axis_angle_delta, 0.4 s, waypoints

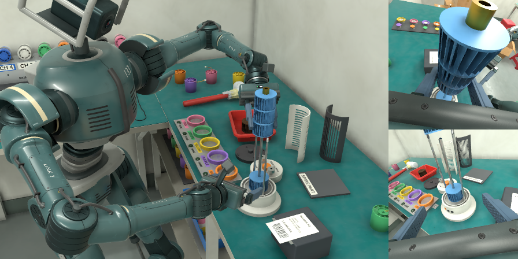R 435 125 148, 0 93 -36, 100 0 0, 110. L 433 251 273, 51 -66 -55, -79 -61 0, 56. Base. Camera 867 -685 871, -50 70 -52, 82 57 -2

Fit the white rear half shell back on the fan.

right position: 0.0 0.0 0.1; rotation: 0.15 0.08 0.99 0.3
left position: 0.0 0.1 -9.7; rotation: 0.46 -0.81 0.36 0.1; gripper: 5.1
